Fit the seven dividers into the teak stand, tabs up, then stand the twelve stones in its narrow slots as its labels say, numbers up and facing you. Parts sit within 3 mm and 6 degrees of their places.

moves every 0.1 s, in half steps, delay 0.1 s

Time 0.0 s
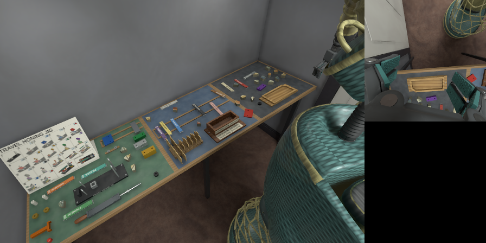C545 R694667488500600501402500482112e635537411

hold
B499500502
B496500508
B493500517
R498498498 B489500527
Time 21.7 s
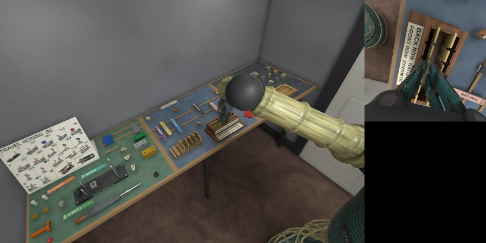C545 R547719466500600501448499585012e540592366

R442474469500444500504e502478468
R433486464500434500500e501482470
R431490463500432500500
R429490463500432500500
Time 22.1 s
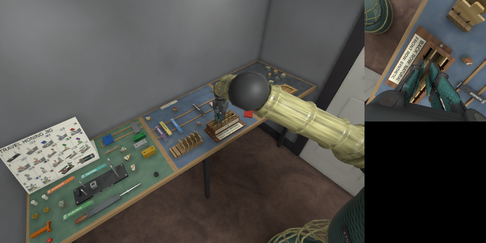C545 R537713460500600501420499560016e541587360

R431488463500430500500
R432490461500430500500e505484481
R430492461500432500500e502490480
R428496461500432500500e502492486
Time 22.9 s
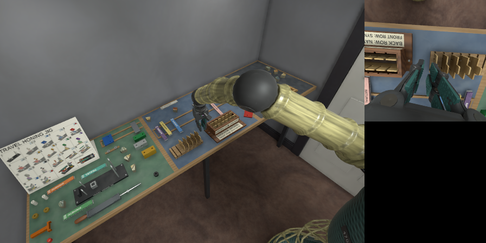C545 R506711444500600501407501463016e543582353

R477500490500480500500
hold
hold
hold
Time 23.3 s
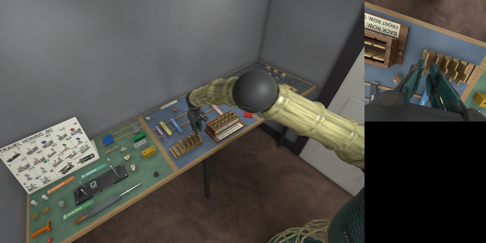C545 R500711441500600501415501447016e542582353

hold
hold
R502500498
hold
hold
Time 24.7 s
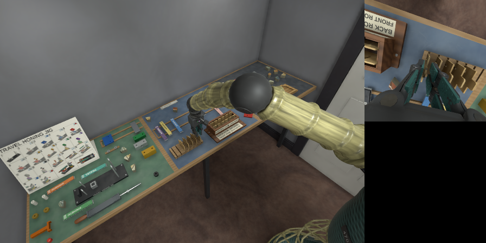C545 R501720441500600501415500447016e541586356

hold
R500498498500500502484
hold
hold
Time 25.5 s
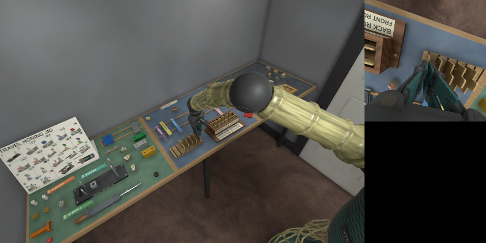C545 R501720441499600501415499447003e541586356

R502438498e512474478
R504418499e515466470
R513410506
R531418518500500498500
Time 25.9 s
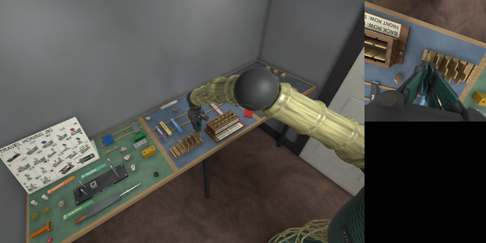C545 R501708442499600501415499447003e544580352

R556454537
R578486551
R589502557e528478548
R589496557e528480546
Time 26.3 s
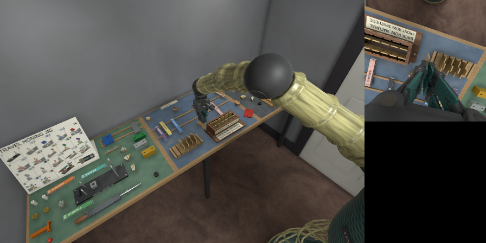C545 R512697449499600501415500447003e551571356

R590492553e530480546
R590490553e532480546
R592492555e534482549
R592496555500502498500e536484551
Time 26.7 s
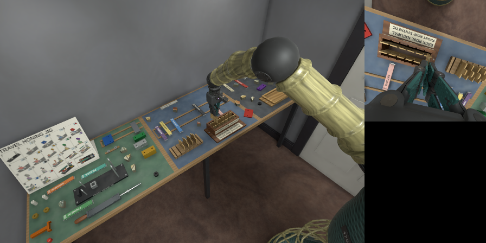C545 R532696461499600501415500447003e557567366

R590500555e535486553
R587506550e533492555
R575516544e527500552
R557524533e521506544
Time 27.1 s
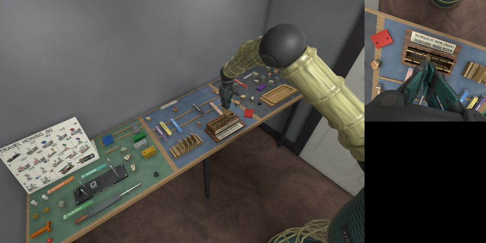C545 R551696473500600501415500448003e565564379

R531526518e509510530
R509524506e499510516
R500514498e495508505
Re498502500
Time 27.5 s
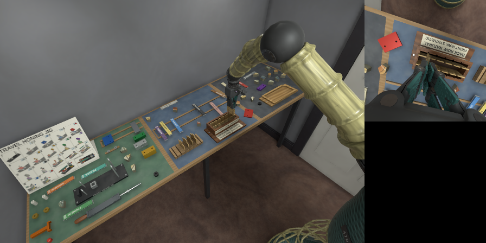C545 R559702478500600501415500448003e568565386

hold
hold
hold
R498502498
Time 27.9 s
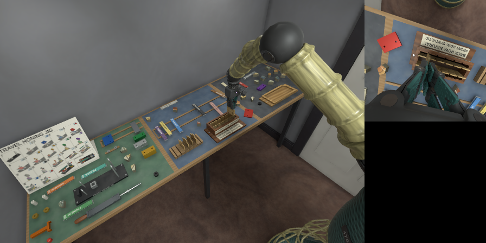C545 R559702478500600501415501448003e568566386

R498506498500500502500
R498506500
R500506500
R500506498
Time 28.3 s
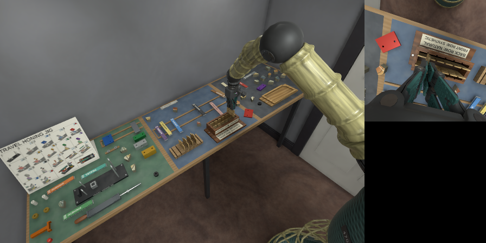C545 R559703478499600501415500448003e568566387

R500506498
R500504498
R500506498
R500506498
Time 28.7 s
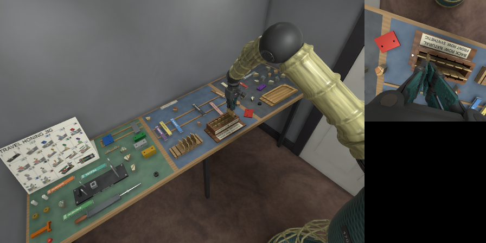C545 R559705478499600501415500448003e568566388

R500506498
R500504500
R500504500
R500504500
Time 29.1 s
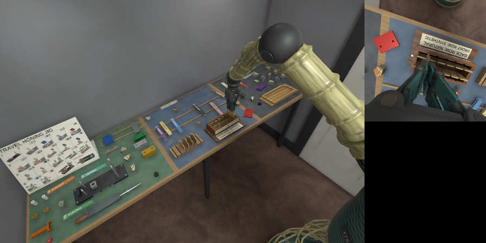C545 R559706477499600501415500448003e568567388

R500506498
R500504498
R500504498
hold
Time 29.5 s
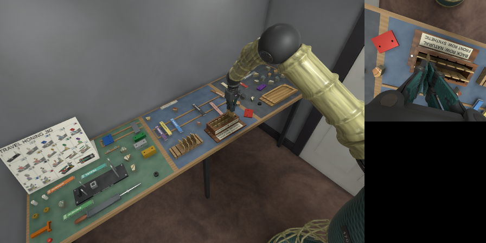C545 R559708477499600501415500448003e568568389

hold
hold
R500512500
R500526500e490518510
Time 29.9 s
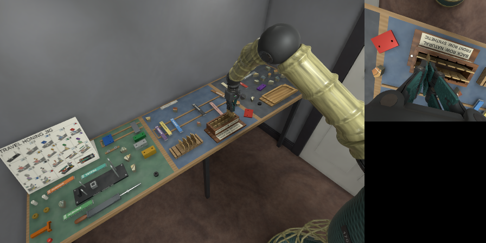C545 R559708477499600501415500448003e568568389

R500536500
R500536498
R500532498
R500526498
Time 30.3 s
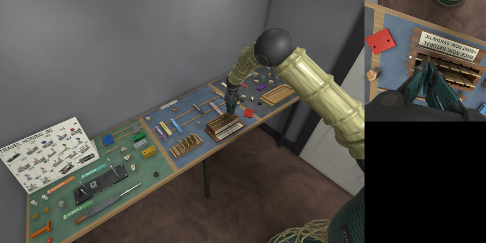C545 R559715478499600500415500448003e566572392

R500514498
R500504498
hold
hold
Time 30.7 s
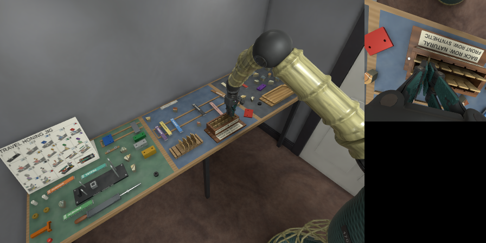C545 R559719477499600501415500448003e566573394

hold
R500500500500500500510
R500500500500500500506
hold
hold
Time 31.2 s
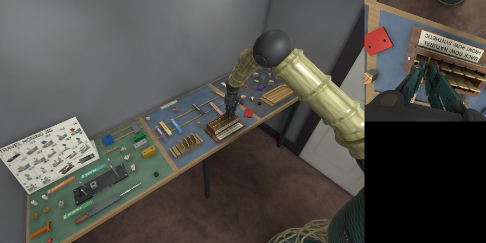C545 R559719478499600501415500448013e566573394

R500490498
R500472498
R482460487
R453462467
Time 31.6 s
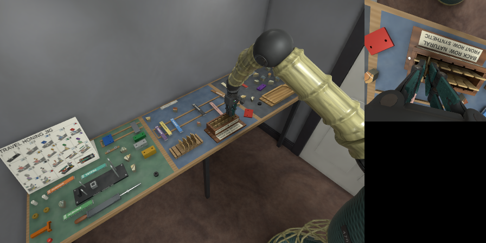C545 R559716478499600501415500448012e566572393

R424472450500500498504e459500434
R407486441e450510428
R399496437e453514431
R399498437e457516435
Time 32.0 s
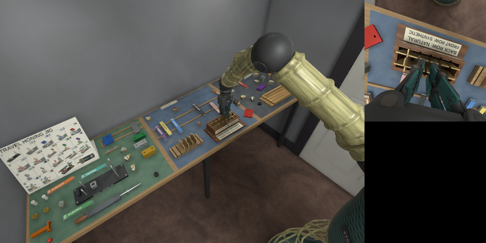C545 R544710468500600501415500448016e559571380

R399498437e458520438
R397498439e462522438
R398502437e464524441
R398502437e466526443
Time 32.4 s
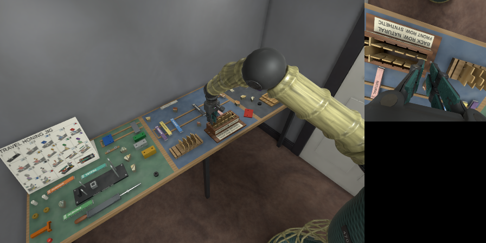C545 R522710455500600501415501448016e550575366

R403502440e469526448
R413504444e474526455
R429502457e480522466
R453504469
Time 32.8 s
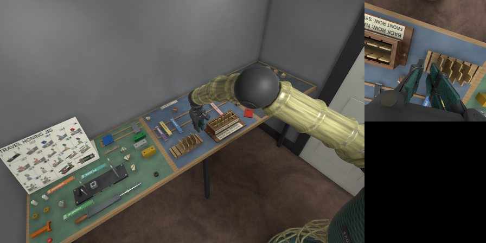C545 R501711442500600501415501448016e543581354

R475502483
hold
R498498498
hold
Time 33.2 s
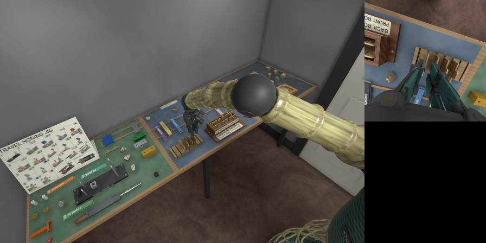C545 R494711437500600501415500448016e541584350

hold
R500510500
R500522500500498500500
R500532500
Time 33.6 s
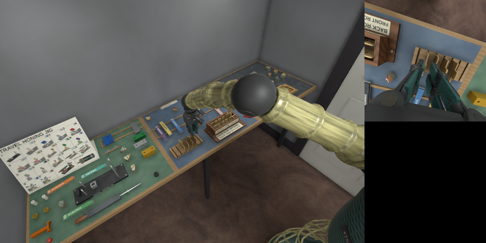C545 R494712437500600501415500448016e541584351

R502534502
R502528500
R500518498
R500508498
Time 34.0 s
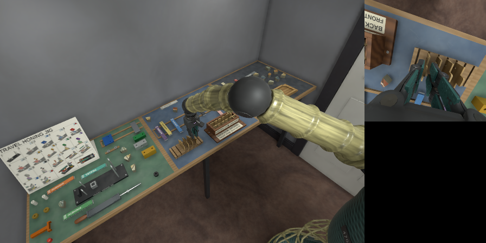C545 R494719438500600501415500447016e540587353

hold
hold
R500500500500500500484
hold
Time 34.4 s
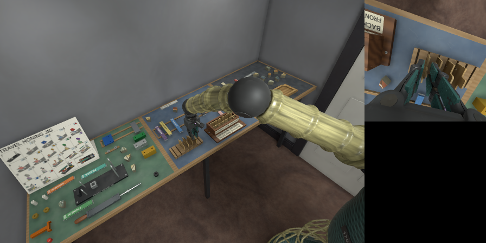C545 R494720437500600501415500447016e540588353

hold
hold
R500490498
R500474498e504490489
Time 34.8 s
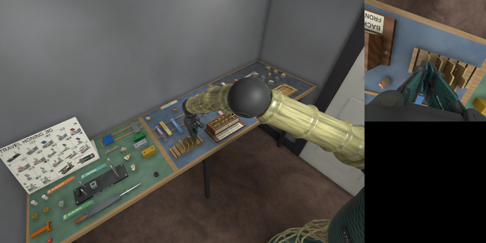C545 R494720437500600501415500447003e540588353

R500450500e509478483
R500426500e516464478
R508412503e524454482
R523414510e528452489
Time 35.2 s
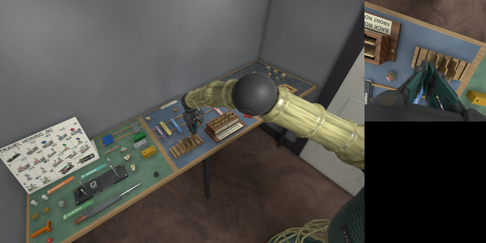C545 R494708438499600501415500447003e542583350

R544436526e528460505
R570472543e526470527
R584498554e527476543
R589500557e528476548
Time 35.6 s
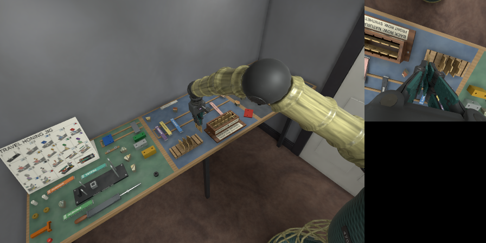C545 R506697444499600501415500447003e548574351

R590492555e530474546
R590488553e532476546
R590490553e532478546
R590492555e532480548
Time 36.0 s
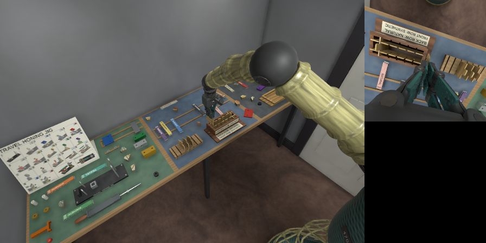C545 R525696457499600501415500447003e555568362

R588498554e532484550
R590504553500502500500e535488555
R581510549e531494552
R566520540
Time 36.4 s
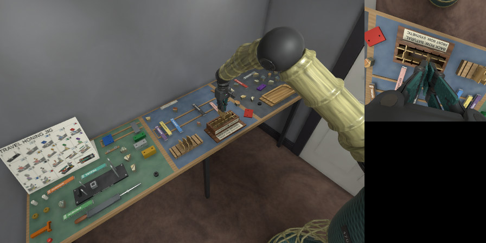C545 R545696469499600500415499448003e562564373

R544526524
R521526510
R504518501
R498508498
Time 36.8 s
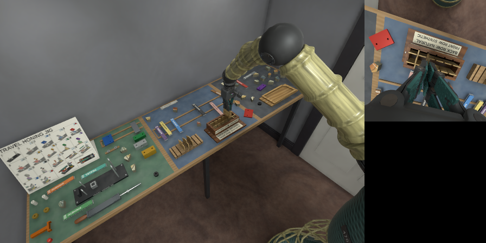C545 R552702473499600500415500447003e566565382

hold
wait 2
R500502498
R500506500
R500506500
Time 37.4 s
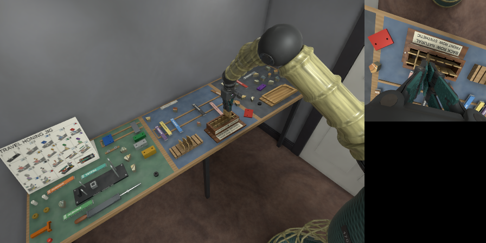C545 R552703473500600501415500448003e566566383

R498506500
R500504498
R500504498
R500506498
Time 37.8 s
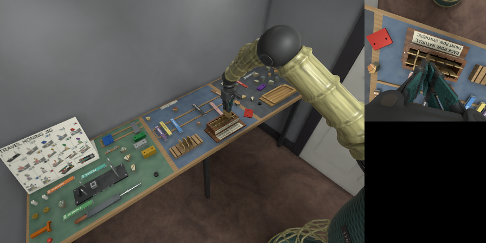C545 R552704473500600500415500448003e565567383

R500508498
R500506498
R500504498
R500504500
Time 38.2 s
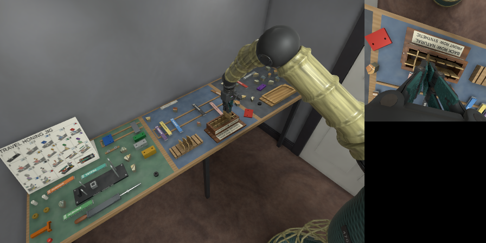C545 R552706473500600501415500448003e565567384

R500504500
R500504500
R500504498
R500504498
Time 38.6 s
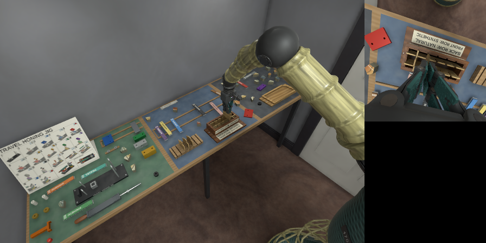C545 R552707473500600500415500448003e565568385

R500504498
hold
hold
hold
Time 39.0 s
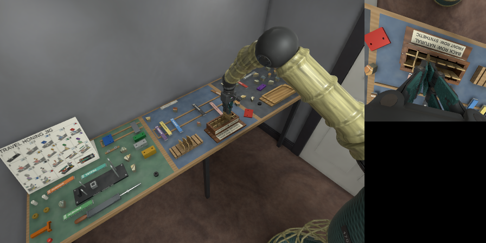C545 R552708473500600500415500448003e565568385

hold
hold
R500512500
R500526500
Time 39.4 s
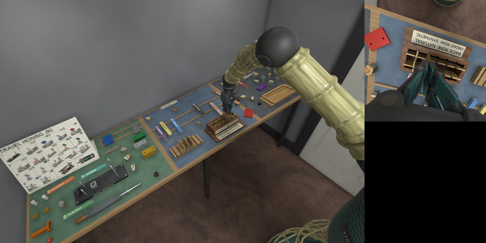C545 R552708473500600501415500448003e565568385

R500536500e488522512
R500538498e486524512
R500534498e492520513
R500526498e496514511
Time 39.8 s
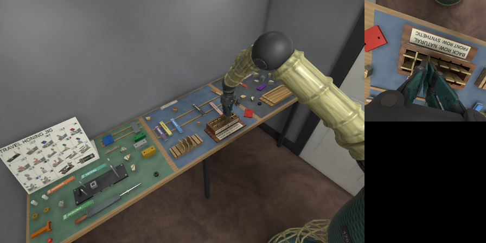C545 R552715474500600500415500448003e563572388

R500514498e499508508
R500504498e499502504
Re500500502
hold
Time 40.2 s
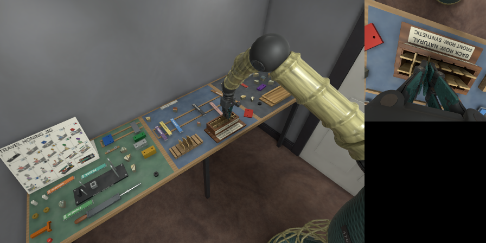C545 R552719473500600501415500447003e562574390

R500500500500500500510
R500500500500500498506
hold
R500500498500500500500
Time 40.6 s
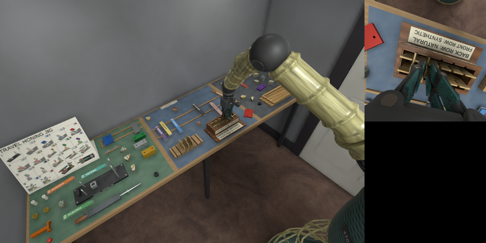C545 R552719474500600501415500447016e562574389

R502498498
R502482498
R495464495
R467458480
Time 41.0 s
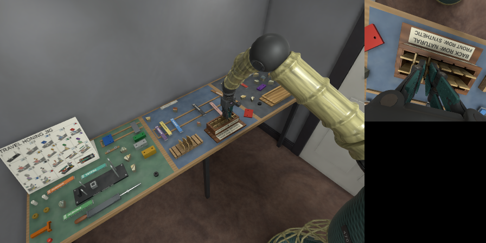C545 R552718473500600501415500448012e562573389

R436466460500500500504
R412480446
R403490440
R399496437e455520431
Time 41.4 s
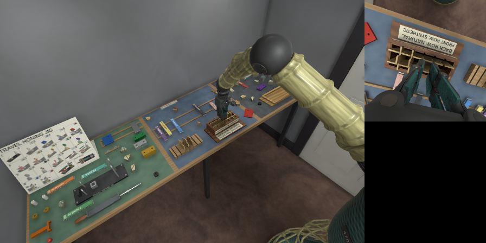C545 R540711466500600501415500448016e559571379

R400498435e455524431
R398500433
R400500435
R401500438
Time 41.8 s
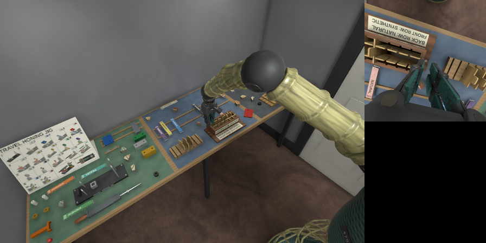C545 R519710452500600501415500448016e549576364

R401502440e467530445
R407504443
R416506448
R440504463
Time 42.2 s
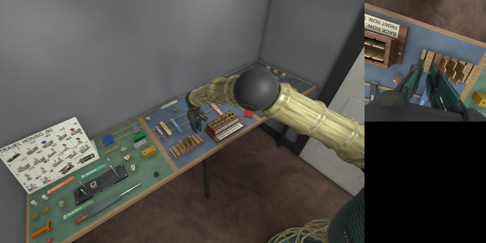C545 R497711439500600501415500448016e543582352

R463502479
R483500491
hold
hold
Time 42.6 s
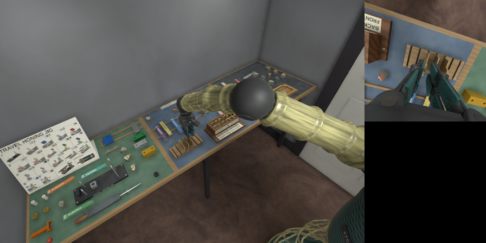C545 R488711433500600501415500448016e540585348

hold
R500510500
R500520500
R500530500500498500500
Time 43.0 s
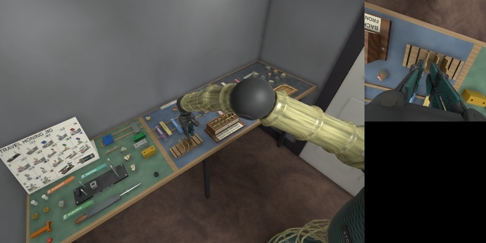C545 R488712433499600501415500448016e540585349

R500532500e491520503
R500526500
R500518498
R500510498
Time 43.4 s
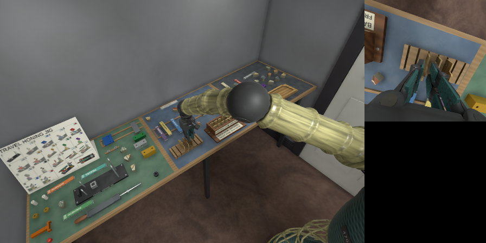C545 R488719434500600500415500447016e538589350

hold
hold
R500498500500500500484
hold
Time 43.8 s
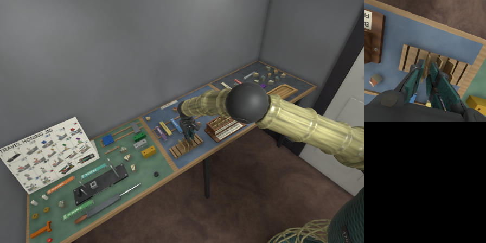C545 R488720434500600501415500447016e538590350

hold
hold
R500496498
R500482498
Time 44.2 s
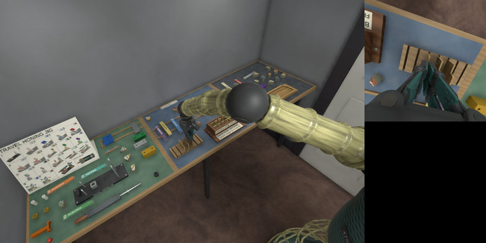C545 R488720434500600500415500447003e538590350

R500464500
R500438500
R504420501
R513410506e524454480
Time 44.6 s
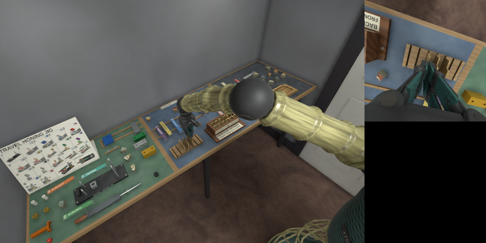C545 R488710434499600501415500447003e540586349

R530418515e525456486
R555450532
R579482549
R589500557
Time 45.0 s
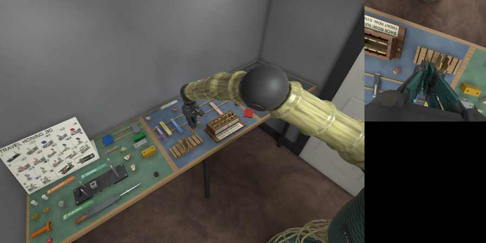C545 R497696439499600501415500447003e546576347

R589502557
R588500552e525480541
R588498552e523482541
R590500553e527482543
